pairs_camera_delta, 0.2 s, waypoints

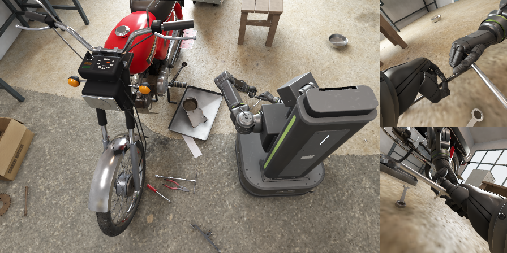R 512 -206 1787, -53 9 84, -54 -80 -25, 0, tips 56 80 66, 19 41 56, 4 42 53, -10 39 49, -25 38 46. L 472 -224 1784, 31 63 72, -66 68 -31, 0, tips 14 -31 91, 16 -45 93, 6 -38 53, -8 -36 47, -18 -35 42. Base. Camera 1551, -7 -47 -88

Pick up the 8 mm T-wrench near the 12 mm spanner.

R: position x=+0 y=-1 z=-1 rotation rx=+0.0 ry=-0.1 rz=+0.2 grip=+1 thumb thumb_x=-2 thumb_y=+0 thumb_z=+1 index index_x=+1 index_y=+0 index_z=-4 middle middle_x=+0 middle_y=+1 middle_z=-3 ring ring_x=+0 ring_y=+1 ring_z=-3 little little_x=+0 little_y=+0 little_z=-1 | L: position x=-1 y=+1 z=+0 rotation rx=+0.0 ry=-0.1 rz=+0.0 grip=+28 thumb thumb_x=-2 thumb_y=+29 thumb_z=+15 index index_x=-3 index_y=-33 index_z=+13 middle middle_x=+0 middle_y=+1 middle_z=+7 ring ring_x=+0 ring_y=+1 ring_z=+3 little little_x=+0 little_y=+0 little_z=+1 | base forward=+0 left=+0 turn_left=+0.0
